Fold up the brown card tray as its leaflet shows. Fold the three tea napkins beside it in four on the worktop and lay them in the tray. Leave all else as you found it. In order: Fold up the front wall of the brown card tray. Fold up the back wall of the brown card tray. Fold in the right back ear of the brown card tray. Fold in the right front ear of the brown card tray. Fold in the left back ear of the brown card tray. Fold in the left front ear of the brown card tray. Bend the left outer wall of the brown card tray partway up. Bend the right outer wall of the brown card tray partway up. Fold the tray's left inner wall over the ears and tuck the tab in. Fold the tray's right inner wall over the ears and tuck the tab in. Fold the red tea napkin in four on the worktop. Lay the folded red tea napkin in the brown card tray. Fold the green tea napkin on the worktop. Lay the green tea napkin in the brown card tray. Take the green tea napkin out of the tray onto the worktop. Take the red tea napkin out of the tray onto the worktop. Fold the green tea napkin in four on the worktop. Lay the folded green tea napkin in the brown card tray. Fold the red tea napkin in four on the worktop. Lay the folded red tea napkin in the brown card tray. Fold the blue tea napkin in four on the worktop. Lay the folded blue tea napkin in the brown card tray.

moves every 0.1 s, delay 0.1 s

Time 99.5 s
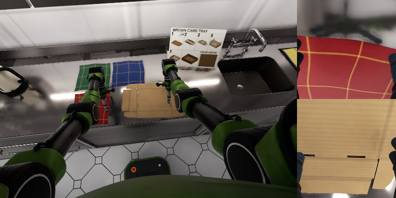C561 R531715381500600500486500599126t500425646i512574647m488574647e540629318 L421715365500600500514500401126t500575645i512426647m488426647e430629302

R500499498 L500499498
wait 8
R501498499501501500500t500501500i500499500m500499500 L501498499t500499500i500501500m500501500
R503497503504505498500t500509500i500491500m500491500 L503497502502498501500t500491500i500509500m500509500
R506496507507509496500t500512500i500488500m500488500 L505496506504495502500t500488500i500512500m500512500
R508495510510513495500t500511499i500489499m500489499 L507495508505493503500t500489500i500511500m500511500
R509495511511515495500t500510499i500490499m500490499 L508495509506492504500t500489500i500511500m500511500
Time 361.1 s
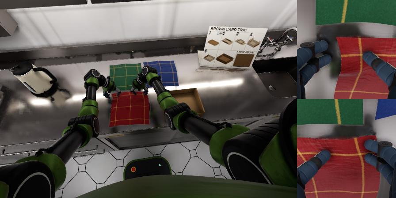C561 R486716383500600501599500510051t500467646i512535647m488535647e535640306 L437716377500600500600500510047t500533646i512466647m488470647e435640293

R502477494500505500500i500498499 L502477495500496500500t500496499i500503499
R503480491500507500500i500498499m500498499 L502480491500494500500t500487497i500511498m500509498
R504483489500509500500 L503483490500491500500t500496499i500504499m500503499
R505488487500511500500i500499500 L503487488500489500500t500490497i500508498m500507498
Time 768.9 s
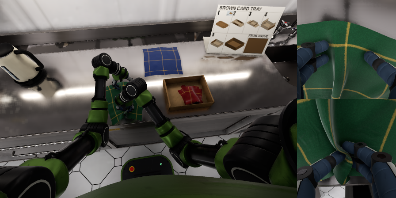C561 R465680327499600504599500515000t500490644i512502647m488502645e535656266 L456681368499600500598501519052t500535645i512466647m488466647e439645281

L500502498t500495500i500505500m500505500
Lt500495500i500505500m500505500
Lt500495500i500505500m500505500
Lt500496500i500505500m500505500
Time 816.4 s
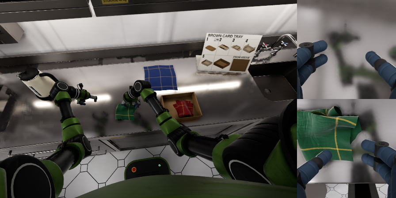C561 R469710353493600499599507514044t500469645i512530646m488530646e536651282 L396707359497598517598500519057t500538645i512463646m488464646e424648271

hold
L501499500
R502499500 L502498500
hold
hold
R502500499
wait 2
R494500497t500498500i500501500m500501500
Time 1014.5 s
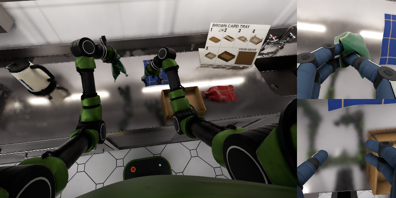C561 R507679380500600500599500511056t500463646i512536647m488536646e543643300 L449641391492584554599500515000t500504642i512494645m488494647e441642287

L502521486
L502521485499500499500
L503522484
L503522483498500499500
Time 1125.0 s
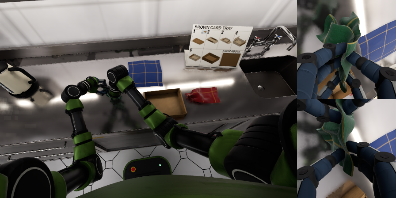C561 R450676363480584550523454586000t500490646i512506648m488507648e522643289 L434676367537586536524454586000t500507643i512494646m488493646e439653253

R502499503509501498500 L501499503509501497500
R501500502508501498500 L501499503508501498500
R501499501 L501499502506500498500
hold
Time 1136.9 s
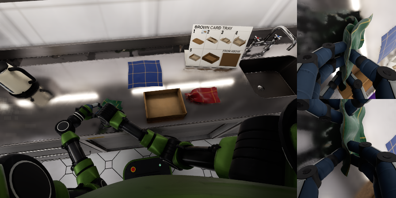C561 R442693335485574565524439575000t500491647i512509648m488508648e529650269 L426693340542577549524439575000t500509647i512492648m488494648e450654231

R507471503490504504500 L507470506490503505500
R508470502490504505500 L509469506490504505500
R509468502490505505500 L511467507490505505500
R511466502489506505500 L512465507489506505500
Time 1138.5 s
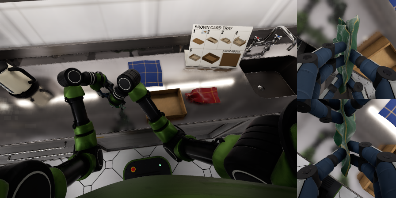C561 R460659338480591535566486574000t500491647i512509648m488508648e534650277 L448659349522597499566486574000t500509647i512491648m488494648e439651264

R538492502496516509500 L546492509496516508500
R538494501497516507500 L546493509497516507500
R536496502498516505500 L545495508498516505500
R534497501499516504500 L543496507499516504500
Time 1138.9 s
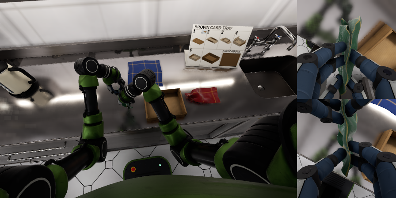C561 R472656339476591534578497562000t500491647i512509648m488508648e541652272 L461656352512599490579496562000t500509647i512491648m488494648e443648273

R532498502499516502500 L540498506499515502500
R530499501500515501500 L537498506500515501500
R528499502500514500500 L535499505500514500500
R525500501500514500500 L533499505500514500500
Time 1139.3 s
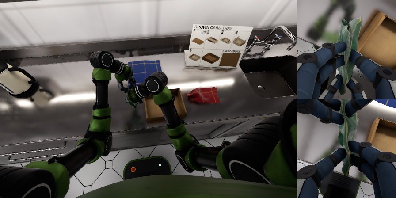C561 R482656340479591537588501548000t500491647i512509648m488508648e546654267 L474656354507599488588500548000t500509647i512491648m488494648e448645279

R524500501500513500500 L532500504500513500500
R523500501500513500500 L530500504500512500500
R521500501501512500500 L529500504500511499500
R520501501500511499500 L527500504500511499500
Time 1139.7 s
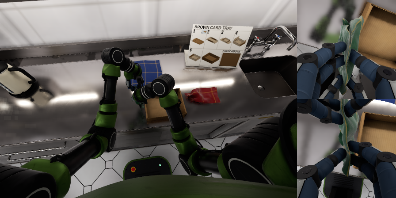C561 R490656340484591539594501535000t500491647i512509648m488508648e549654262 L484656356504599487594501535000t500509647i512491648m488494648e452643283

R519501501500511500500 L526501503500511499500
R518501501500510500500 L525501503501511500500
R518502501500510500500 L524502503501510500500
R516502501501510500500 L522502502501509500500
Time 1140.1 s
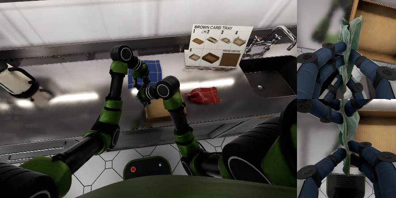C561 R496656341489591541597501524000t500491647i512509648m488508648e551655259 L492656358503599486597500523000t500509647i512491648m488494648e456641287

R512501500 L516501501500507500500
hold
R502499499
hold
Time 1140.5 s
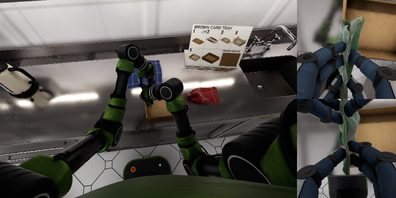C561 R500658339493591542599501514000t500492647i512509648m488508648e552656253 L498658355502599486599500514000t500509647i512491648m488494648e458640286

hold
hold
L500499499
R499500499
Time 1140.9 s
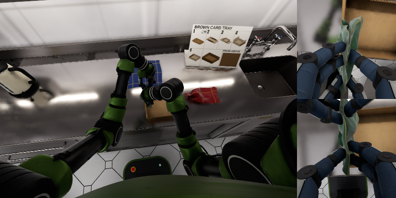C561 R500657342493590542599501515000t500492647i512509648m488508648e553655256 L498657358502599486599500514000t500509647i512491648m488494648e458639289

L499499499
hold
hold
hold
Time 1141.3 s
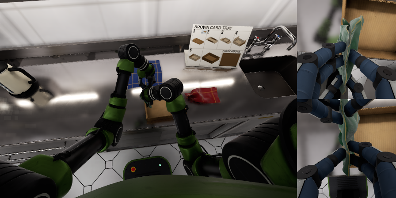C561 R500658339493590542599501514000t500492647i512509648m488508648e552656253 L498658355502599486599500513000t500509647i512491648m488494648e458640286

hold
hold
R503500499499500503500 L504500499500500503500
R507500500498500506500 L508501500500500507500
R512501500498500510500 L512501500499499511500
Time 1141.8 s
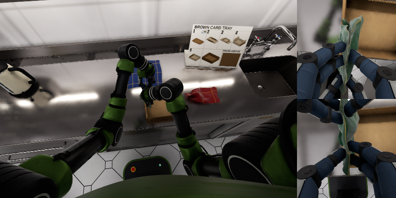C561 R500658339493591542599501514000t500492647i512509648m488508648e552656253 L498658355501599486599501513000t500509647i512491648m488494648e458640286

R514501501498500513500 L515501501499499513500
R516503501498500515500 L516502501499499515500
R517503501498500516500 L517503501499500517500
R517504501497500518500 L518505501499500519500
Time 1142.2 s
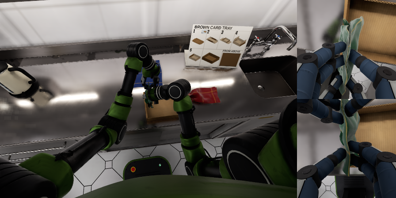C561 R504657342482590540598514515000t500491647i512509648m488508648e554655253 L502657359489598485598513515000t500509647i512491648m488494648e464636291

R518505501497500519500 L518505501498500520500
R517507502497500521500 L518506501498500521500
R517508502497500522500 L518507502498500522500
R516509502497500522500 L517509501498501522500
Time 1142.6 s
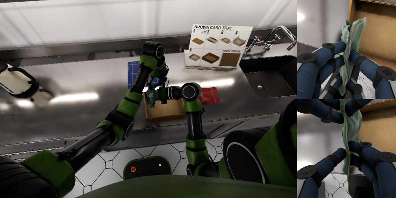C561 R509660340464586537593533513000t500491647i512509648m488508648e553655244 L506660357469593483593534514000t500509646i512491648m488494648e471632291

R516509501497501522500 L516510501498501522500
R514510500498501521500 L514510500499501520500
R512510500498501519500 L512510500499501519500
R510510500499501517500 L510510500499501517500
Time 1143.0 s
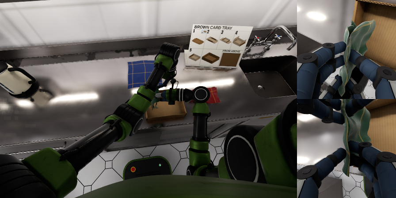C561 R514663341445576534583555512000t500491647i512509648m488508648e551655241 L511663357447583481582555512000t500509646i512492648m488494648e480625295

R508510500499501515500 L508509500499501515500
R507509500499501514500 L507509500499500513500
R505508500499500512500 L506508500499500512500
R503505499499500509500
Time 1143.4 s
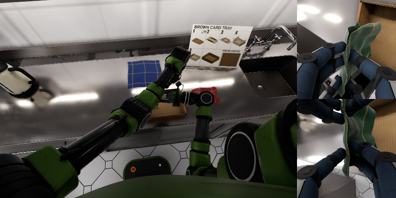C561 R516666341433565534572569510000t500491647i512509648m488508648e550655240 L514666358433572480572569510000t500509646i512492648m488494648e487617297

R501503499
hold
hold
hold
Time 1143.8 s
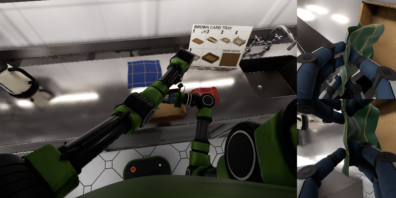C561 R517667341428560534566574509000t500491647i512509648m488508648e549655240 L515667358428567479566574510000t500509646i512492648m488494648e490612299

L499499498500500500500
hold
hold
L499499499
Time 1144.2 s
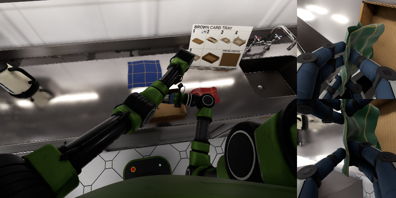C561 R517667341428560534566574509000t500491647i512509648m488508648e549655240 L515667358428567479566574510000t500509646i512492648m488494648e491612299

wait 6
L499500498
R499500499e500493500 Le501489502
Re500487500 Le502482502
Re500480500 Le502474504
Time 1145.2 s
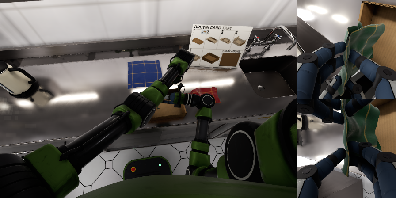C561 R517667341428560534566574509000t500491647i512509648m488508648e549655240 L515668358428567479566574510000t500509646i512492648m488494648e491612299

Re500478500 Le502470504
Re500477500 Le503468505
R499499498e500479501 Le503468505
Re500482501 L499499499e504471505
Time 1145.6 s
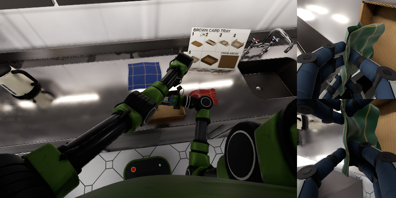C561 R517672339428560534566574509000t500491647i512509648m488508648e549652237 L515672355428567479566574510000t500509646i512492648m488494648e491608297

Le503479505
hold
L498499498
hold
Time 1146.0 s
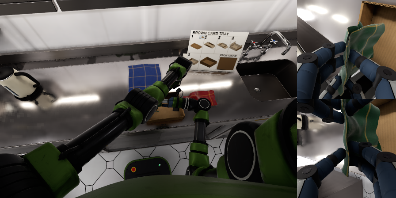C561 R520680343427560533566574510000t500491647i512509648m488508648e553656242 L518680360429567479566574511000t500509646i512492648m488494648e495609302

hold
hold
hold
hold
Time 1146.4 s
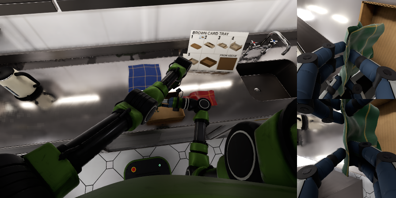C561 R520680343427560533566574510000t500491647i512509648m488508648e553656242 L517680360429567479566574511000t500509646i512492648m488494648e495610302

R498499499 L498499498 B500499500
R497499499 L497499498 B500498500
R496499498 L495499498 B500497500
R495499498 L494499498 B500496500
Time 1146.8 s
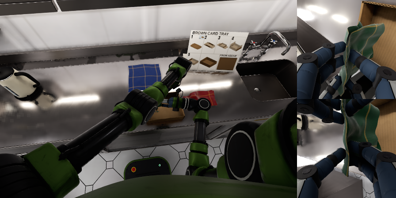C561 R520680343427560533566574510000t500491647i512509648m488508648e553656242 L517680360429567479566574511000t500509646i512492648m488494648e495611302

R493499498 L492499498 B500494500
R491499498 L491499497 B500493500
R490499497 L490499497 B500492500
R488499497 L488499497 B500491500
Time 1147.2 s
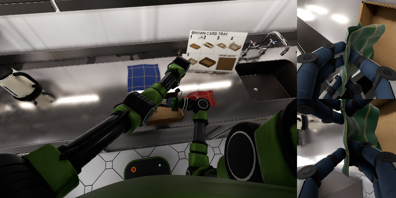C561 R519680343427560533566574510000t500491647i512509648m488508648e554656241 L516680359429567479566574511000t500509646i512492648m488494648e494614301

R486499497 L486499496 B500490500
R485499496 L485499496 B500489500
R484499496 L484499496 B500488500
R483499496 L483499496 B500487500
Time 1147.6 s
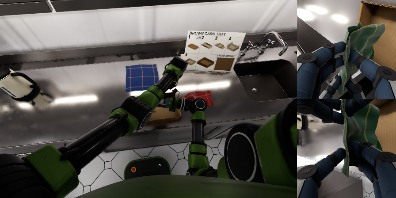C561 R512678344427560533566574510000t500491647i512509648m488508648e552654241 L510678360429567479566574510000t500509646i512492648m488494648e488617300

R482499496 L481499496 B500486500
R481499496 L481499496 B500485500
R480499496 L479499496 B500485500
R479499496 L479499496 B500484500
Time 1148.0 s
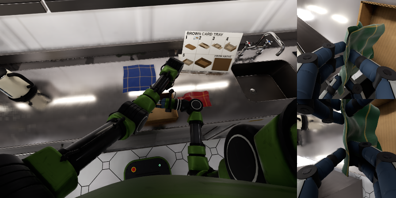C561 R505675341427560533566574510000t500491647i512509648m488508648e551650238 L503675357429567479566574511000t500509646i512492648m488494648e483619295

R478499495 L478499495 B500484500
R477499495 L477499495 B500483501
R477499495 L477499495 B500483500
R477499495 L476500495 B500482500
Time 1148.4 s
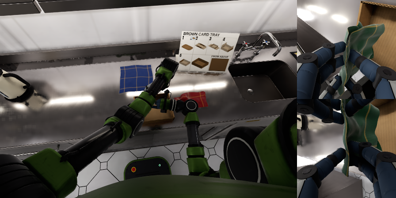C560 R499676343427560533566574510000t500491647i512509648m488508648e553652240 L497676360429567479566574511000t500509646i512492648m488494648e479625296

R477499495 L476500496 B500482500
R477499495 L476500495 B500482501
R476499495 L476499495 B500482500
R475499495 L476499495 B500481500
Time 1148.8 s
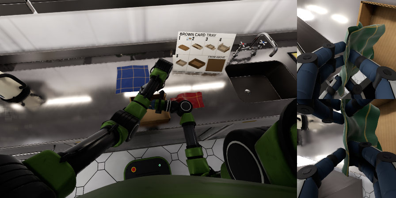C561 R492679337428560533566574510000t500491647i512509648m488508648e554654234 L490679354429567479567574510000t500509646i512492648m488494648e474632289

R475499495 L475499495 B500481500
R476499495 L476500495 B500482500
R477500495 L477499496 B500483500
R477500495 L476499495 B500483500
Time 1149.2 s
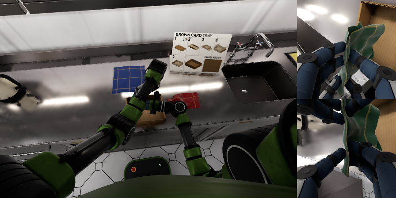C561 R488680338427560533566574510000t500491647i512509648m488508648e559655237 L486680354429567479566574511000t500509646i512492648m488494648e473636288

R477499496 L476499496 B500483500
R478499496 L477499496 B500483500
R479499496 L478500496 B500484500
R479499496 L480499496 B500485500
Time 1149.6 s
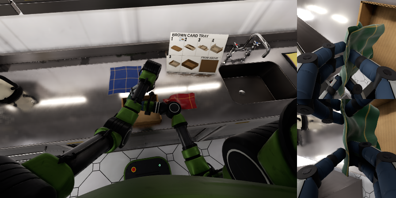C561 R480680336428560533566574510000t500491647i512509648m488508648e559656237 L478680353429567479567574510000t500509646i512492648m488494648e469639285

R480499496 L481500495 B500485500
R480499495 L481499496 B500486500
R482499496 L482499496 B500487501
R483500496 L483499496 B500488500
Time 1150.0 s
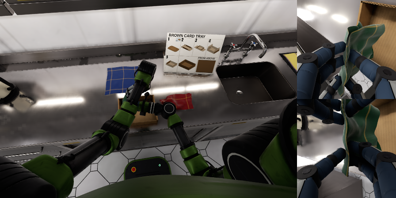C561 R470679336427560533566574510000t500491647i512509648m488508648e556654240 L468679353429567479566574511000t500509646i512492648m488494648e462640284

R484499496 L484500496 B500489500
R486499496 L485500497 B500490500
R487499497 L487499497 B500491500
R488499497 L488499497 B500491500
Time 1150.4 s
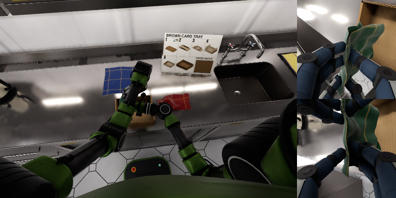C561 R471676334427560533566574510000t500491647i512509648m488508648e562652241 L468676351429567479566574511000t500509646i512492648m488494648e465639281

R490500497 L490499497 B500493500
R492500497 L492500498 B500494500
R493500498 L493500498 B500496500
R494499498 L494499498 B500497500
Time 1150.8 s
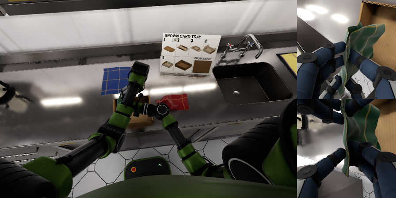C561 R465678336427560533566574510000t500491647i512509648m488508648e559654243 L463678352429567479566574510000t500509646i512492648m488494648e461642282

B500498500
L497499499
hold
hold
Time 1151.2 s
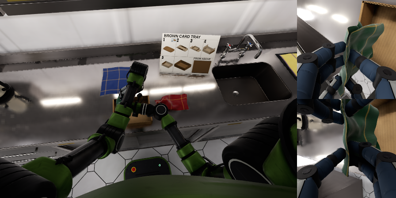C562 R467678332428560534566574509000t500491647i512509648m488508648e561655240 L464678349429567480566574510000t500509646i512492648m488494648e463643278

R499500499
hold
hold
hold
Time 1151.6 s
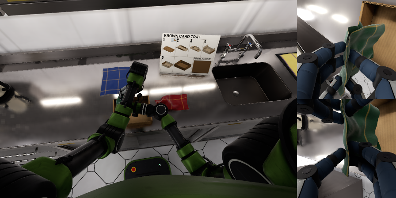C562 R466678332428560534566574509000t500491647i512509648m488508648e561655240 L464678349428567480566574510000t500509646i512492648m488494648e463643278

hold
hold
hold
hold
hold
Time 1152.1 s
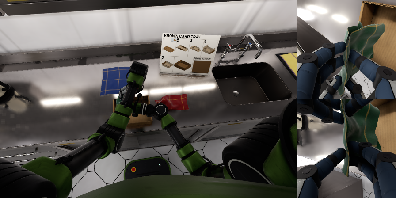C562 R466679332428560534566574509000t500491647i512509648m488508648e561655240 L464678349428567480566574510000t500509646i512492648m488494648e463643278

hold
R496504498 L495504498
R491509497500500501500 L491509497500500501500
R488513497 L488513497
R487513497500500502500 L487514497499500502500
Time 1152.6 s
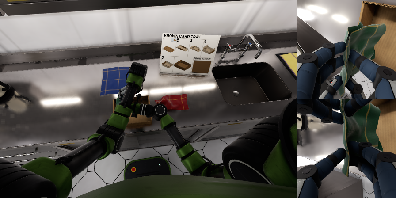C562 R465680332428560534566574509000t500491647i512509648m488508648e561655240 L463680349428567480566574510000t500509646i512492648m488494648e462643278

R487512497 L487512497
R488509497 L487510497500500502500
R488507497500500501500 L488507497
R488506497 L489506497
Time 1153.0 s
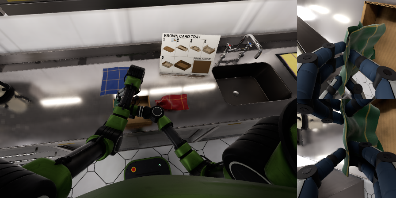C562 R461684331427559534565575509000t500491647i512509648m488508648e561655242 L459684348427565479565576509000t500509646i512492648m488494648e461644277

R490505497500500501500 L490504497500500501500
R491504497500500501500 L491505497
R494505498500500502500 L494505498500500501500
R497505499 L497505498500500501500
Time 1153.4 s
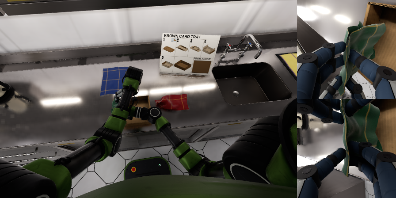C561 R458686331426558534564576509000t500491647i512509648m488508648e560655243 L456686348426564479564576509000t500509646i512492648m488494648e460645276

R501506500 L501506499
R504506500500500501500 L504506500500500501500
R507506500 L507507500500500502500
R509507500500500501500 L509507500
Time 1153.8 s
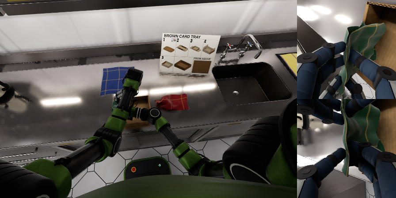C562 R458688331425557534563577509000t500491647i512509648m488508648e560655244 L456688348426564479563577509000t500509646i512492648m488494648e460645275

R511508500500500501500 L511507500
R512508500500500502500 L512507501500500501500
R512508500 L512508501
R512508500500500502500 L512508501500500501500
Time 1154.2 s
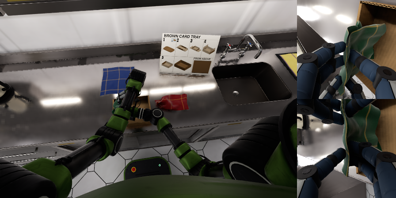C562 R461690331425556534562578509000t500491647i512509648m488508648e560655243 L459690348425562479562578509000t500509646i512492648m488494648e461644276

R512508501 L512508501500500501500
R512509501 L511508501
R511509501499500501500 L511509500500500502500
R511509500499500502500 L511509500
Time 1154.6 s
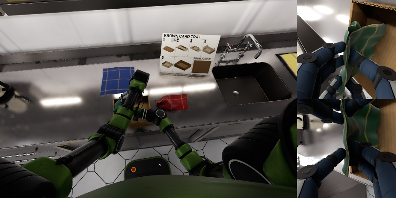C562 R465693332424555534561579509000t500491647i512509648m488508648e560655242 L463693349424561479561579509000t500509646i512492648m488494648e463643278

R511509501 L511510501500500502500
R511510500500500502500 L511510501
R511509501500500502500 L511510500499500502500
R511510500500500502500 L511510500
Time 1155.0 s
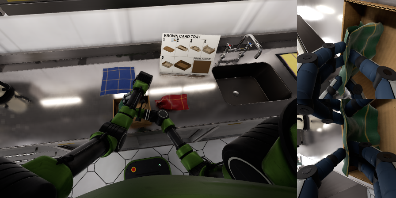C562 R469696332423554533559580508000t500491647i512509648m488508648e560655241 L466696349423559478559580509000t500509646i512492648m488494648e465641280

R511510501499500502500 L511509501499499502500
R511510501500500502500 L511509501
R511510501499499502500 L511509501500499502500
R511509501500499502500 L511509501
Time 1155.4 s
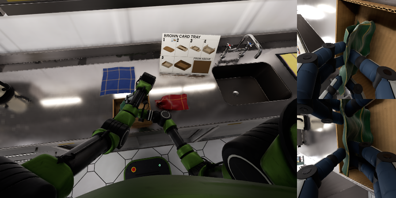C562 R472699333421552533557582508000t500491647i512509648m488508648e559655241 L470699350422558477557581508000t500509646i512492648m488494648e468639283

R510509500 L511510500500499502500
R510509500500500502500i500488495 L511509501499499502500
R510509500499500502500 L510509501
R510509501499500502500 L510509500499500502500
